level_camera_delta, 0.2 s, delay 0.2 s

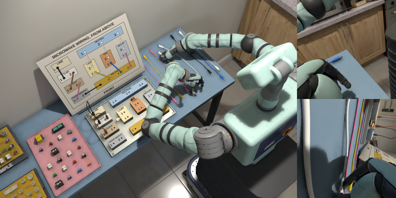R -2 1278 970, -58 64 50, -65 0 -76, 4, tips 13 27 105, 13 51 105, 6 37 58. L 178 1249 722, 25 90 -35, -81 0 -58, 11, tips 12 -22 104, 12 -56 105, 5 -37 62. Base. Camera 1289, -6 88 47, 100 6 0

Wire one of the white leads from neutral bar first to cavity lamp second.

R500500500500500500507t500495500i499505500m500500504 L500500500500500500501t500500500i500500500m500500500 B500500500
